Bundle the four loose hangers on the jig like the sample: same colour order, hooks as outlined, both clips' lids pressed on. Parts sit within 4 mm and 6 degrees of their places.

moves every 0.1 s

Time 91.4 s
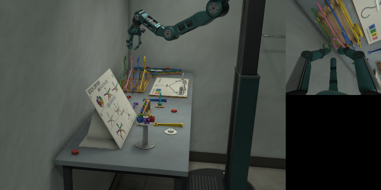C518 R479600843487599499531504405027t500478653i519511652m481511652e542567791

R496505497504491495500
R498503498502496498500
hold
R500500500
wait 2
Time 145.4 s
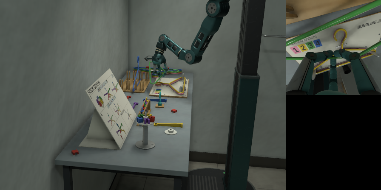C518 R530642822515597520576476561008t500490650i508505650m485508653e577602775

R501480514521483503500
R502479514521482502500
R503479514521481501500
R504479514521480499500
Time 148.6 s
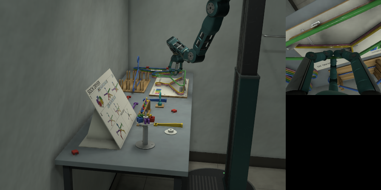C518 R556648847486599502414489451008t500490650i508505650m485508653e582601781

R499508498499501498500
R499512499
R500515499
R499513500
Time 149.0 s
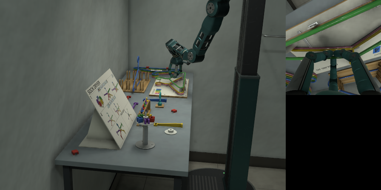C518 R555653846488599501413490451008t500490650i508505650m485508653e582601781

R498511500
R498510500
R499509500
R499505500
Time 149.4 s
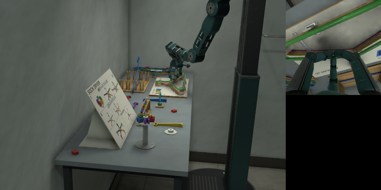C518 R555657846488599501413490451007t500490650i508505650m485508653e582601781

hold
hold
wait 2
R499500500t500501499i496498497m511494494
Rt500495501i502501500m504497497
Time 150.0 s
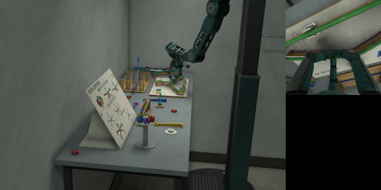C518 R555658846488599501413490451008t500490650i508505650m485508653e582601781

Rt500489502i509505502m497502499
Rt500487503i512507503m495503500
Rt500489502i512507503m494503500
Rt500495501i508505502
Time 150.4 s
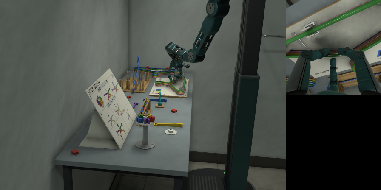C518 R555658846488599501413490451029t500477652i520511652m481511652e582601781

Rt500499500i503502500m498501500
Ri499500500
hold
hold
R501493500
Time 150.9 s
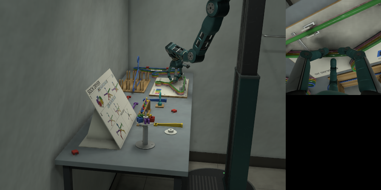C518 R555658846488599501413490451030t500477652i520512652m480512652e582601781

R502486500
R501480500
R499476500499498500500
R490476501499493501500
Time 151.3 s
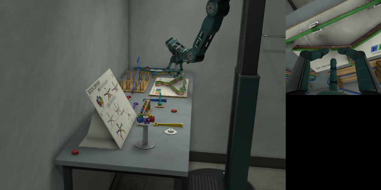C518 R555650846488599500414490450030t500477652i520512652m480512652e581600782

R480478502500488502500
R467478503500481503500
R457475503501475504500
R451472502502470504500
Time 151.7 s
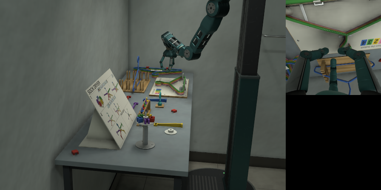C518 R539638847484599496435486425030t500477652i520512652m480512652e576597784

R447469500503468504500
R447465498504468503500
R449463496505468503500
R450461494506469503500
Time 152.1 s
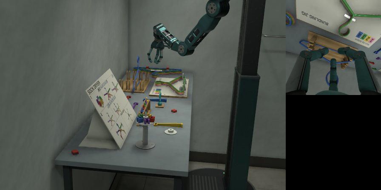C518 R516622846482598494479490403030t500477652i520512652m480512652e566591788

R453459492508470503500
R457459491509472502500
R461461491509474502500
R468469492508479502500
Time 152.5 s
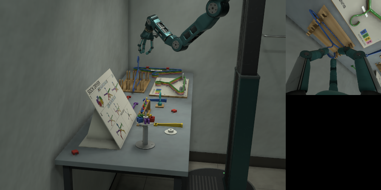C518 R498605843481598499520503402030t500477652i520512652m480512652e556584788

R475478493507484501500
R483490495505489501500
R489499498503494501500
R495502499501497500500
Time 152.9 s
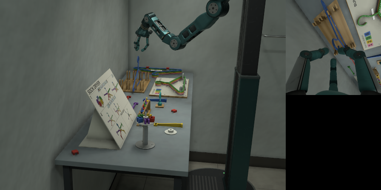C518 R491602841480598503534510406030t500477652i520512652m480512652e553582787

hold
hold
hold
hold
R499506499
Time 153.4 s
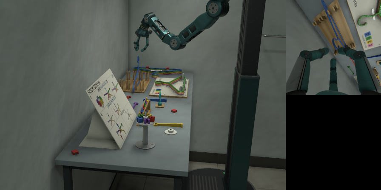C518 R491602841480598503534510407030t500477652i520512652m480512652e553581787

R498513498
R496519498500500501500
R495521498
R496521499
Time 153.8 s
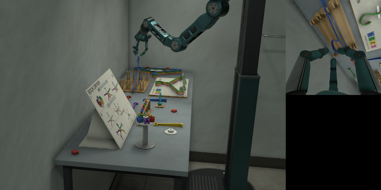C518 R489610840479598503534510407030t500477652i520512652m480512652e554584785

R496519500
R497516500
R498513500t500502500i498499500m502499500
R499508500t500505500i496498500m504498500
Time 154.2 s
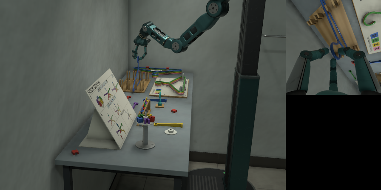C518 R488617840479598503534510407029t500478652i519511652m480511652e555586784

R499503500
Rt500505500i496498500m504498500
R500501500t500505500i496498500m504498500
R500502500t500505500i496498500m504498500
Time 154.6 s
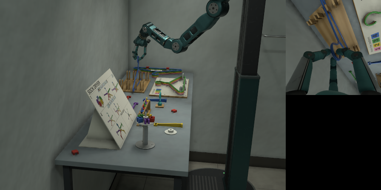C518 R488618840479598503534510407017t500484652i515509653m485509652e555586784

R500502500t500505500i496497500m504498500
R499502500t500505500i496497500m504498500
Rt500505500i496497500m504498500
R500501500t500505500i495497500m504498500
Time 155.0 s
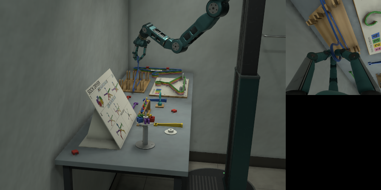C518 R488618840479598503534510407007t500490652i510506653m489506652e555586784

R500501500t500505500i495497500m504498500
Rt500505500i495497500m504498500
Ri495497500m504498500
Ri496498499m505497500
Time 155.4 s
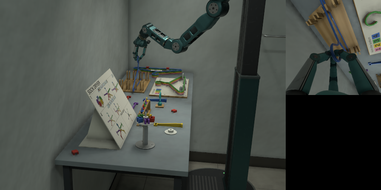C518 R488619840479598503534510407000t500493654i507504654m492505653e555586784

Rt500504498i495497497m504498498
Rt500506497i492496496m506497497
hold
R500499500t500506497
R500494499501500501500
R500487499501500504500i493496496
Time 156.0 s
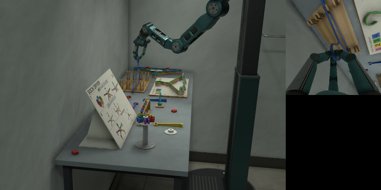C518 R488618840478598504534511407000t500493653i507504654m493504653e555586784

R501478499501499507500
R502470500502499509500t500509495i489494493m509495494
R501466500502500510500t500510495i488493493m510494494
R502466500501500510500i487493492m511494493
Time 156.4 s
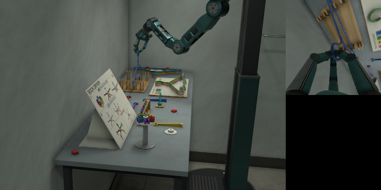C518 R488604840464593506533519407000t500493653i506504654m493504653e557588784

R505472499501500511500t500511495i486492492m511493493
R511481498501500512500t500512494i486492491m512493493
R525489497501500512500
R540494495502499512500
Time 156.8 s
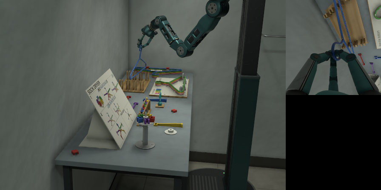C518 R495596839448585508529526408000t500494653i506504654m493504653e564592783

R553498493502499510500
R560500491501500508500
R562500491500500506500
R562501491
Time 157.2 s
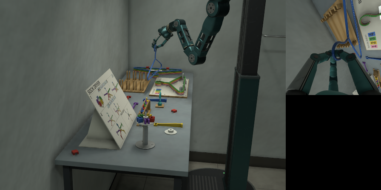C518 R521595836439578510526531409000t500494653i506504654m493504653e583603776

R562501491500500501500
R561502491
R562503492499499498500
R562503492499499496500
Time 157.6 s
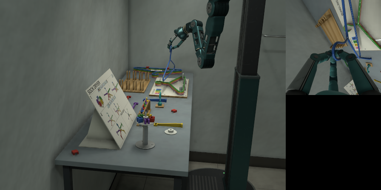C518 R548596832439579509526531409000t500494653i506504654m493504653e596607770

R561503491496499495500
R558502491492500494500
R549504493489500494500
R537506494488500494500
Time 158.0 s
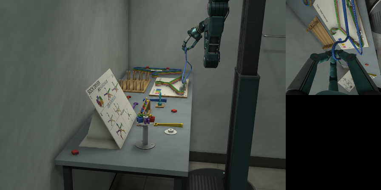C518 R571598827445583500528519406000t500494653i506504654m493504653e604607772

R523508496490500495500
R511507499494499496500
R504505500
hold
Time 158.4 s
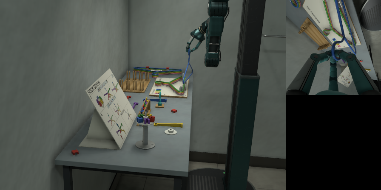C518 R575600826449586493530510405000t500494653i506504654m493504653e606606775

hold
hold
hold
Rt500508496i490494494m508496495
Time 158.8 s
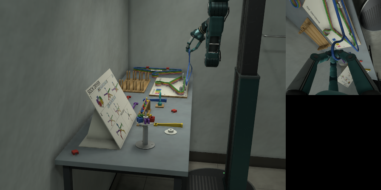C518 R576600826449586493529510405000t500494653i506504654m493504653e606606775

Ri491495495m507496496
R498504500500500499500t500506497i492496496m505497497
R494509500499501498500t500507497i491495495m507496496
R487511501499500497500t500508496i490494494m508495495
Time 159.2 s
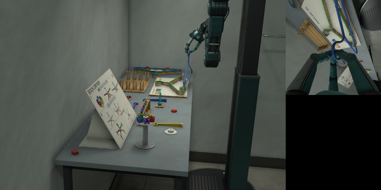C518 R574603827450587493529509405000t500493654i507504654m493504653e605606774

R480509502500500497500t500510495i488493493m509495494
R473506504501500497500i487493492m511494494
R467504505502500497500t500511494i486492491m511493493
R463504506503499496500t500510495i487493492m510494494
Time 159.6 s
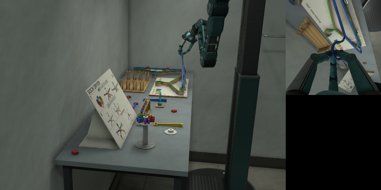C518 R561606828455589494530509405000t500494653i506504654m493504653e600607773

R461507506503499496500t500508496i491495495m507496496
R461512506503500496500t500506497i492495496m506497497
R462516506504500495500t500508496i491495495m507496496
R463519506504500495500i490494494m508495495
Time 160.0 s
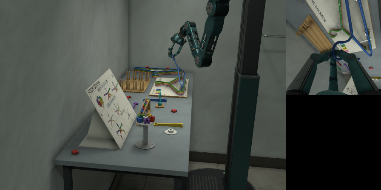C518 R544612831462592498532511406000t500493653i507504654m493504653e592606773

R465522505504500495500t500509496i488493493m509495495
R468525505504500495500t500510495i487493492m510494494
R470528505504500495500t500511494i486492491m511493493
R474531504503500495500m512493493
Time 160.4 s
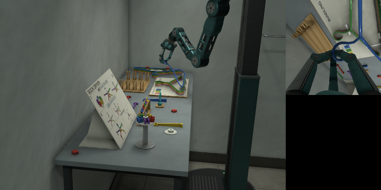C518 R531623834470595503533513407000t500494653i506504654m493504653e587606770

R478533503502500496500t500511494
R483531502501500497500
R489527502501500497500
R493524501500500497500
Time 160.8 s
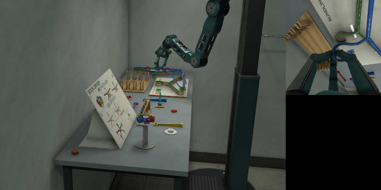C518 R524637835475597504534512407000t500494653i506503654m493504653e585606769

R494523501500500497500
R494523501500500497500t500510495i488493493m510494494
R495523500499500497500t500511494i487492491m511494493
R496524500499500497500
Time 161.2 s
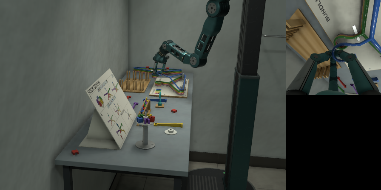C518 R522647835480598502534509407000t500494653i506504654m493504653e583605769

R496523501499500496500t500510495i487493492m510494494
R497520500i487492492m511494493
R499516500500500498500t500511494
R500509500500500498500m512493493
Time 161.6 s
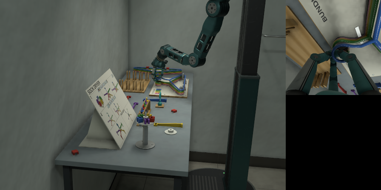C518 R521655835484599501535507406000t500494653i506504654m493504653e582605770

R500502500i486492491
hold
hold
hold
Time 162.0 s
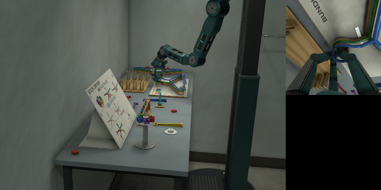C518 R521655835485599502535507407000t500494653i506503653m493504653e581605770

Rt500510494i488493492m511494493
Rt500501497i496498495m503498496
Rt500490499i508504498m493504499
Rt500485499i513508499m488507500
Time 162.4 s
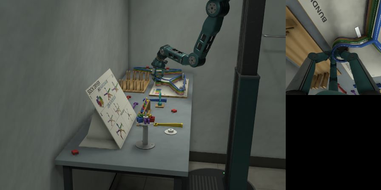C518 R521655835485599501535507406004t500489652i509505651m491505651e581605770

hold
hold
Rt500497501i504502501
hold
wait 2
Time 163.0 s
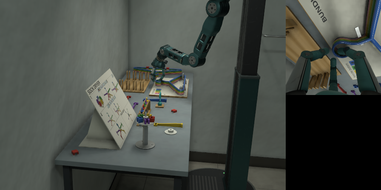C518 R521655835485599502535507406028t500478653i519511652m481511652e581605770

R501493500
R502486499t500498500i502501500m497501500
R502481498501499500500t500492500i507504500m493504500
R502479495502497501500t500492500i507504500m492504500
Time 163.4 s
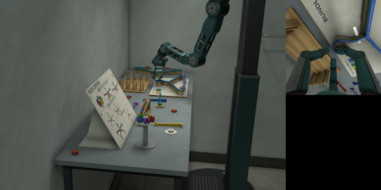C518 R522650835485599502535508407032t500476653i521512652m479512652e582605770

R501482486504494502500
R499487476507490503500
R496488463511486505500
R495486452513484507500
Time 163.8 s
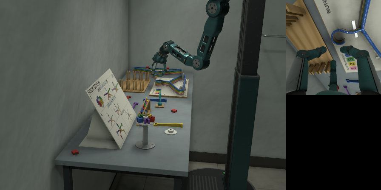C518 R521644828480598508545517412044t500470653i526515652m474515652e588608760

R495484444513483508500
R495483440511484508500
R495484438508484507500
R496485439505485505500
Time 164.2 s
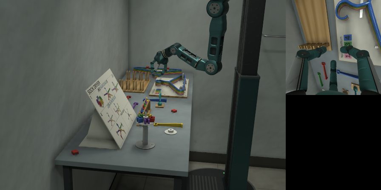C518 R518636800465591520563539433045t500470653i526515652m473515652e605611746

R497486439502485503500
R499488438500484502500
R502491438499482499500
R505495438499481495500
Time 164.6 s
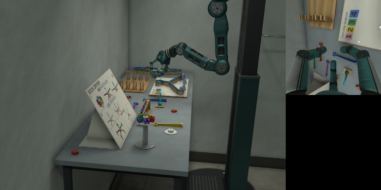C518 R518631776458590515574543448045t500470653i526515652m473515652e616610744

R509499438499480492500
R511503438499479490500
R515507439499478489500
R518511440500477488500
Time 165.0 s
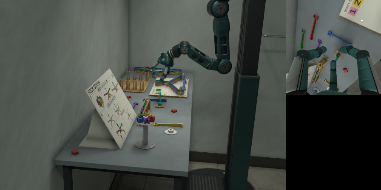C518 R524631746468595502592531478045t500470653i526515652m473515652e618609749

R521516442500478487500
R523520444501480486500
R524525447501483486500
R524529451501485487500
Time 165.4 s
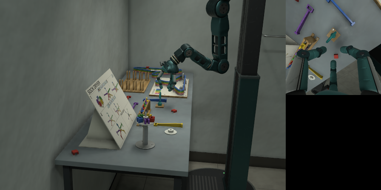C518 R534639722487599498599513507045t500470653i526515652m473515652e613610752

R521531461502489490500
R516531472502494492500
R510525482500497495500
R505516490500498498500
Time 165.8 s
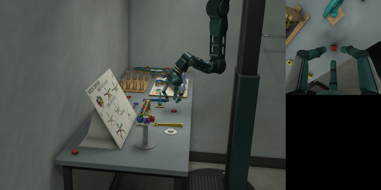C518 R541651709499600500598501518045t500470653i526515652m473515652e610610752

R502508496500499499500
hold
hold
R500500500
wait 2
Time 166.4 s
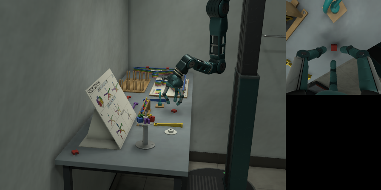C518 R542654708500600500598500519045t500470653i526515652m473515652e609610752

R501507501500501500500
R501515501t500502500i498499500m502499500
R502520500500501500500t500504499i496497499m504498499
R502521500500501500500t500502500i498499500m502499500
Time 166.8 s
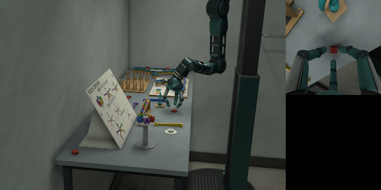C518 R543658708500600500598500518043t500470653i526515652m474515652e610610753

R501519500
R500515501
R500508501
hold
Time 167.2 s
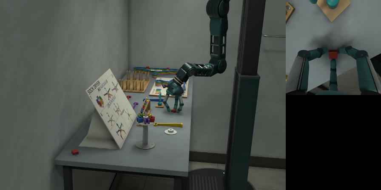C518 R543665708500600500598500518040t500472653i524514652m475514652e611610754

R500500500
Rt500504500i498499500m502499500
Rt500506500i496498500m504498500
hold
Rt500505500i496498500m504498500
